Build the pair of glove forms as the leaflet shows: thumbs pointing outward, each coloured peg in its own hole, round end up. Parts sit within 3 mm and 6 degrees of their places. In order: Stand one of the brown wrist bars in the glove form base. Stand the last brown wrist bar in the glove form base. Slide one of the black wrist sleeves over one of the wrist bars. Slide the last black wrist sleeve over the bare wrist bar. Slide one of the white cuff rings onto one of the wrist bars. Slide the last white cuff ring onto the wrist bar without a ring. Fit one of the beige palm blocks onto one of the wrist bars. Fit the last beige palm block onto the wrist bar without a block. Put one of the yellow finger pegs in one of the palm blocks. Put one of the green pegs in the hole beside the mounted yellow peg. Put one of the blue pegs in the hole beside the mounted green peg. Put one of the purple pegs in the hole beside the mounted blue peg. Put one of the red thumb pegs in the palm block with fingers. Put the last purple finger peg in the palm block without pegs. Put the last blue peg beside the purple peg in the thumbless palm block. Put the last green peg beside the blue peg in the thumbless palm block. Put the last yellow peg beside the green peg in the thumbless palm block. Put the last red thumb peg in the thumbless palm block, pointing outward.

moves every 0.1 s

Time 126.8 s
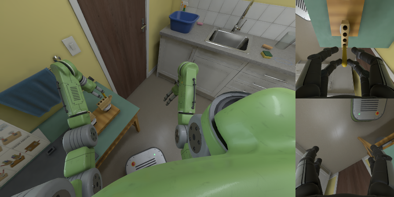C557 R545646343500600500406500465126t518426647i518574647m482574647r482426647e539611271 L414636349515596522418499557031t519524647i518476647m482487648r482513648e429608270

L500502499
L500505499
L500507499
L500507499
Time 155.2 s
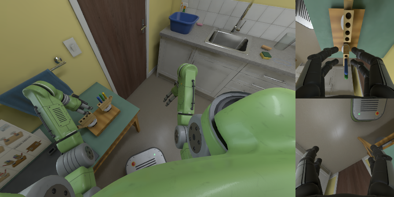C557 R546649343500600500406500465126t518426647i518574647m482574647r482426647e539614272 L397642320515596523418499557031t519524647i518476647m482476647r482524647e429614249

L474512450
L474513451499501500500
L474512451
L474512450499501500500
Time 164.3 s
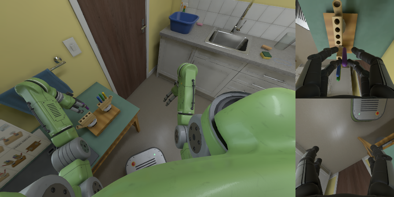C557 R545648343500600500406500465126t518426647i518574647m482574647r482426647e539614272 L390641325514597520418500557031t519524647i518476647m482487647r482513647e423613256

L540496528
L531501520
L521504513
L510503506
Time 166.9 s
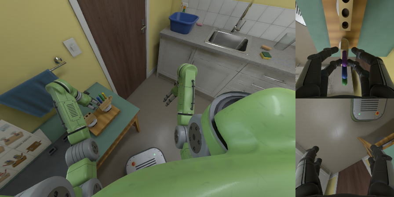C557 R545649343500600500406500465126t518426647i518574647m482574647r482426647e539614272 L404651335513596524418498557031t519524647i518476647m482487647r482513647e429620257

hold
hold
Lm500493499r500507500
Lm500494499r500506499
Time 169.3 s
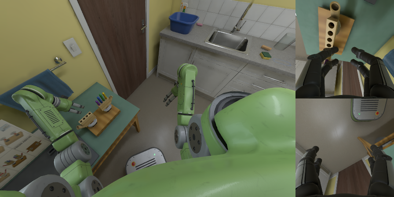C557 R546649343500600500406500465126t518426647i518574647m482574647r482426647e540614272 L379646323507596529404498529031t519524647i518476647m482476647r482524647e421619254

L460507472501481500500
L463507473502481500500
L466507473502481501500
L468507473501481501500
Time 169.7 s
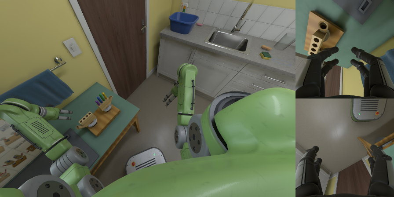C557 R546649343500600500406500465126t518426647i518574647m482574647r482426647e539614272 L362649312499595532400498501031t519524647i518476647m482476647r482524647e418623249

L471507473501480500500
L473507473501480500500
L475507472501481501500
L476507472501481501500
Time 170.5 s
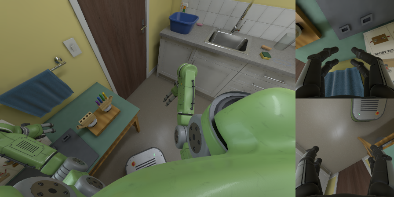C557 R546649343500600500406500465126t518426647i518574647m482574647r482426647e539614272 L341656288480593529416499446031t519524647i518476647m482476647r482524647e416629240

L484506470501481501500
L485506470501481501500
L487506469501481502500
L488506468501481502500
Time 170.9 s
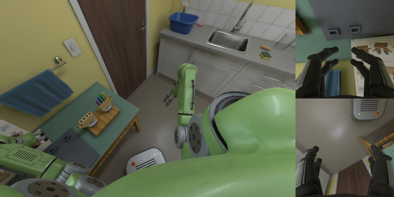C557 R546649343500600500406500465126t518426647i518574647m482574647r482426647e539614272 L334659275471592524434499425031t519524647i518476647m482476647r482524647e418632236

L489507468501481501500
L490507467501481501500
L491507466501481502500
L492506465500481502500
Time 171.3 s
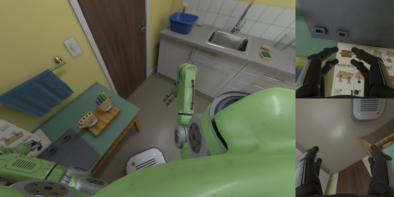C557 R545649343500600500406500465126t518426647i518574647m482574647r482426647e539614272 L330661263464592518455500411031t519524647i518476647m482476647r482524647e420634232

L493507464500481502500
L495507463500481502500
L496507461500481502500
L497508460500481501500
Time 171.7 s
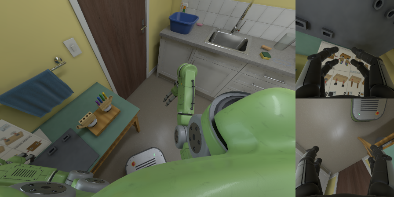C557 R545649343500600500406500465126t518426647i518574647m482574647r482426647e539614272 L326665244458591506485500401031t519524647i518476647m482476647r482524647e423636229

L499508459500480501500
L500508457500480502500
L502509454500481502500
L504509452499481502500
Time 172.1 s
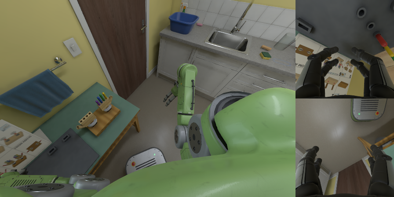C557 R545649343500600500406500465126t518426647i518574647m482574647r482426647e539614272 L326669225456590494514500401031t519524647i518476647m482476647r482524647e426638226

L506510450499481502500
L507510449499482502500
L509510449499483501500
L510510453499485501500
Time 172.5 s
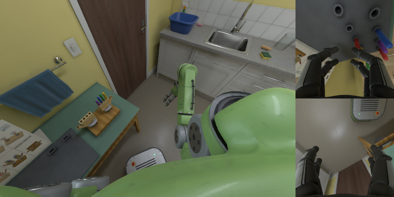C557 R545649343500600500406500465126t518426647i518574647m482574647r482426647e539614272 L329674204457589482539500408031t519524647i518476647m482476647r482524647e429640224

L509510464499489501500
L506509476499493501500
L503505488
hold
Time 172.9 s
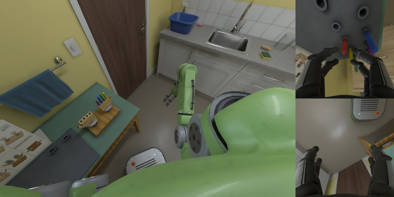C557 R545649343500600500406500465126t518426647i518574647m482574647r482426647e539614272 L331677195458588478547500412031t519524647i518476647m482476647r482524647e431641223

L501500500
hold
hold
hold
L501499500
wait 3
L501505500
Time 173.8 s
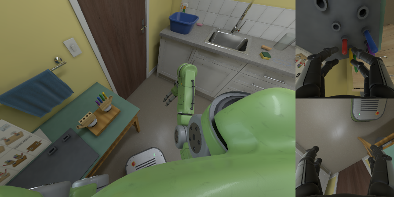C557 R545649343500600500406500465126t518426647i518574647m482574647r482426647e539614272 L331677195458588478547500412031t519524647i518476647m482476647r482524647e431641223

L501511500
L502516500501500499500
L502517500
L502516500
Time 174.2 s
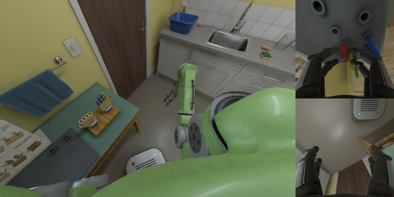C557 R545649343500600500406500465126t518426647i518574647m482574647r482426647e539614272 L332682195459589478547500412031t519524647i518476647m482476647r482524647e432642223

L501513500
L501507500
hold
hold
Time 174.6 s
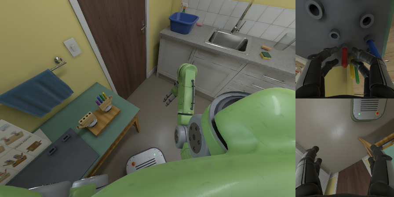C557 R545649343500600500406500465126t518426647i518574647m482574647r482426647e539614272 L332687195459589478547500411031t519524647i518476647m482476647r482524647e433642223

hold
Lm500508500r500492500
hold
Lm500508500r500492500
Lm500506500r500494500
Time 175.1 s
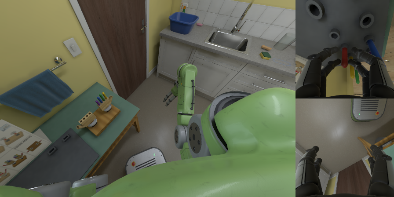C557 R545649343500600500406500465126t518426647i518574647m482574647r482426647e539614272 L332687195459589478547500411031t519524647i518476647m482483647r482517647e433642223

hold
Lm500505499r500495499
Lm500507498r500493498
Lm500509497r500491497
Lm500511496r500489496
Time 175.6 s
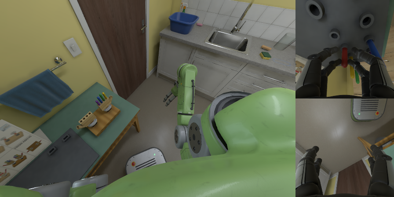C557 R545649343500600500406500465126t518426647i518574647m482574647r482426647e539614272 L332687195459589478547500412031t519524647i518476647m482485647r482515647e433642223

Lm500512495r500488495
Lm500513495r500486495
hold
L500498499
L500490499
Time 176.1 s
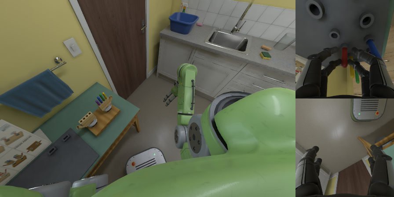C557 R545649343500600500406500465126t518426647i518574647m482574647r482426647e539614272 L332686195459589478547500412031t519524647i518476647m482485647r482514647e432642223

L500481500
L500477503
L498478509500502500500
L493482522501505499500
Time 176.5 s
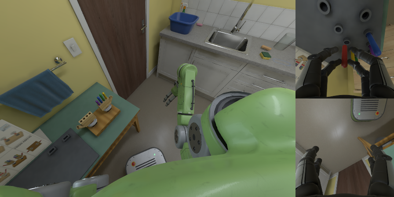C557 R545649343500600500406500465126t518426647i518574647m482574647r482426647e539614272 L331677198458589479545500411031t519524647i518476647m482485647r482514647e431641223

L488485536501508498500
L486487546501510497500
L485487551501512497500
L486487552501513496500
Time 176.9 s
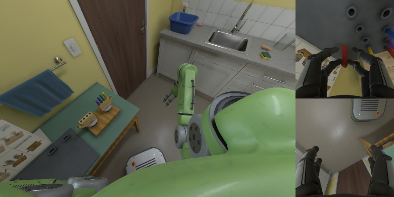C557 R545649343500600500406500465126t518426647i518574647m482574647r482426647e539614272 L325672219460590486530499405031t519524647i518476647m482485647r482514647e425639225

L488486552502514496500
L490486552502515497500
L491486553502516496500
L493486554501517496500
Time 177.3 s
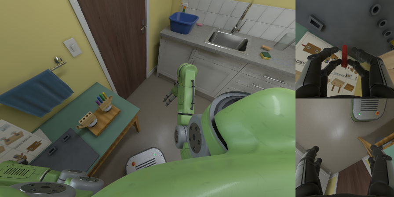C557 R545649343500600500406500465126t518426647i518574647m482574647r482426647e539614272 L320666242463593496508499400031t519524647i518476647m482485647r482514647e416635230

L495485554501518496500
L498486553501518495500
L499486552500519495500
L502486550500519495500
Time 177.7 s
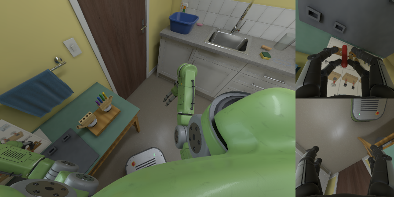C557 R546649343500600500406500465126t518426647i518574647m482574647r482426647e540614272 L319661265470595505481499402031t519524647i518476647m482485647r482514647e407629238

L504486548500519495500
L506486546499519495500
L508487545499519496500
L510487543499519496500
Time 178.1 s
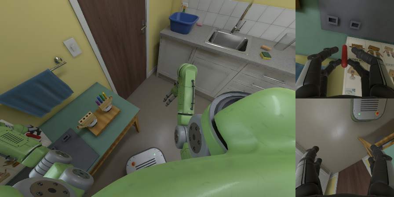C557 R546649343500600500406500465126t518426647i518574647m482574647r482426647e540614272 L322656285479597510455499411031t519524647i518476647m482485647r482514647e401622246

L512487542498519496500
L514486540498519496500
L516487539498519496500
L518488538497519496500
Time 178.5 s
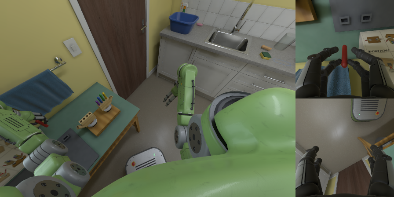C557 R546649343500600500406500465126t518426647i518574647m482574647r482426647e540614272 L328651301487599511434500425031t519524647i518476647m482485647r482514647e398614255

L520488538497519496500
L521487536497519497500
L524488535497519497500
L526488534496519497500
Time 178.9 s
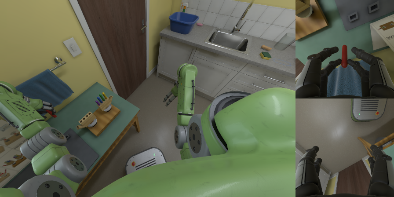C557 R546649343500600500406500465126t518426647i518574647m482574647r482426647e540614271 L338646318496600507414500450031t519524647i518476647m482485647r482514647e397606265

L528488534496519498500
L530489533496519498500
L533489532496519498500
L535489531496519499500
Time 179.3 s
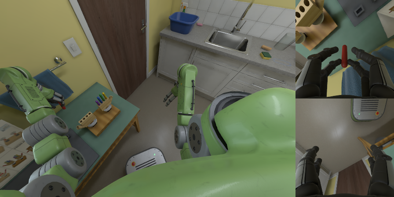C557 R546649343500600500406500465126t518426647i518574647m482574647r482426647e540614271 L351642333500600501403500476031t519524647i518476647m482485647r482514647e400598275

L538490530496519499500
L541490529495518499500
L544490529495518500500
L546491528496519500500
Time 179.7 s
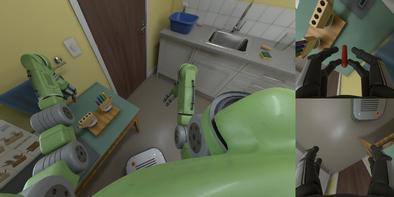C557 R546649343500600500406500465126t518426647i518574647m482574647r482426647e540614271 L369638345499600494400500504031t519524647i518476647m482485647r482514647e408592284

L549492527496519500500
L551494525496518500500
L552495523496517501500
L553497521496516501500
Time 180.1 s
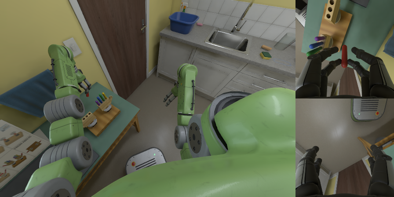C557 R546649343500600500406500465126t518426647i518574647m482574647r482426647e539614271 L390636356496599488405500530031t519524647i518476647m482485647r482514647e418587292

L553498520496515501500
L554500518497514501500
L554504516498513501500
L550509513498511501500
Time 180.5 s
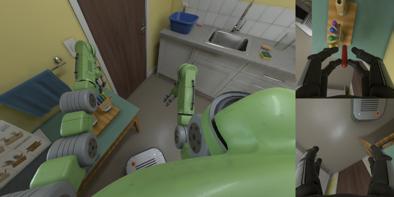C557 R546649343500600500406500465126t518426647i518574647m482574647r482426647e539614271 L410637363492598484412500547031t519524647i518476647m482485647r482514647e431584298

L544512511498509501500
L533518508499507501500
L522522504500504500500
L511524501500502500500
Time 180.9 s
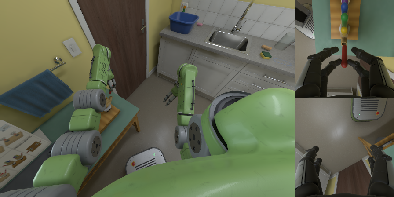C557 R545649343500600500406500465126t518426647i518574647m482574647r482426647e539614271 L425644367488598482417500556031t519524647i518476647m482485647r482514647e439587301

L504522499
L500513498
L499504498
hold
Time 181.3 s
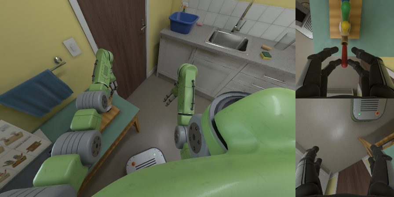C557 R546649343500600500406500465126t518426647i518574647m482574647r482426647e539614271 L426651368488598483418500557031t519524647i518476647m482485647r482514647e440590301

hold
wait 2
L499499497
L498499497
hold
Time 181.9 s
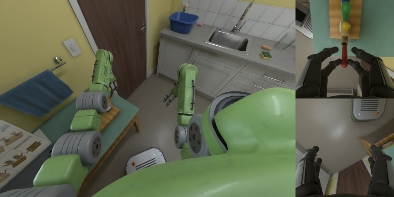C557 R545649343500600500406500465126t518426647i518574647m482574647r482426647e539614271 L426651367488598483417500556031t519524647i518476647m482485647r482514647e440591301

hold
hold
L500500496
L499501494
L498503494
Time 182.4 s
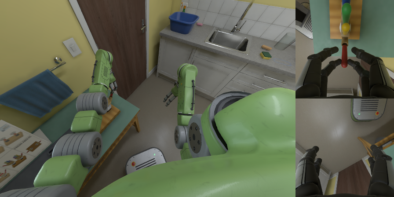C557 R545649343500600500406500465126t518426647i518574647m482574647r482426647e539614271 L426651367488598483417500556031t519524647i518476647m482485647r482514647e439592300

L497505494
L497505494
L497506494
L495509492
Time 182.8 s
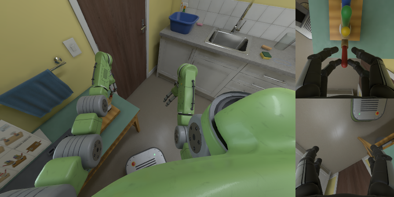C557 R545649343500600500406500465126t518426647i518574647m482574647r482426647e539614271 L425653365488598483418500557031t519524647i518476647m482485647r482514647e439594298

L494510490
L496506493
hold
hold
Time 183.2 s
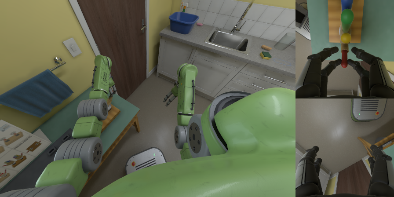C557 R546649343500600500406500465126t518426647i518574647m482574647r482426647e539614271 L423657363488598483417500556031t519524647i518476647m482485647r482514647e439598296

Lm500497500r500505500
Lm500492500r500507499
Lm500494499
Lm500492499r500507499
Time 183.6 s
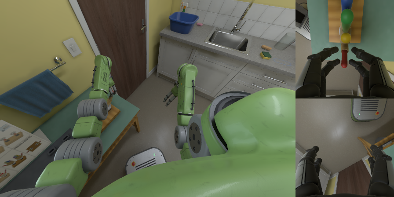C557 R545649343500600500406500465126t518426647i518574647m482574647r482426647e539614271 L423656363488598483417500556031t519524647i518476647m482480647r482520646e438598296

Lm500495500r500506500
Lr500504500
Lm500499500
hold
hold
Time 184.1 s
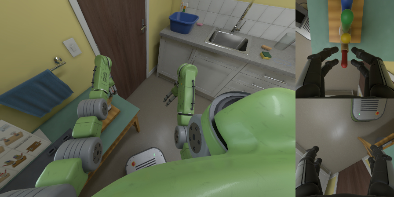C557 R545649343500600500406500465126t518426647i518574647m482574647r482426647e539614271 L423656363488598483417500556031t519524647i518476647m482476646r482525646e438598296

L500490498r500499500
L500479498
L500466498
L499459497
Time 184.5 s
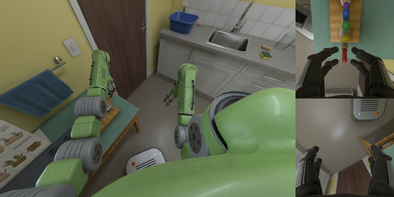C557 R545649343500600500406500465126t518426647i518574647m482574647r482426647e539614271 L423646363488598483418500557031t519524647i518476647m482476646r482524646e439594296

L495461494
L489468490500500500500
L480476482
L472482475500501499500
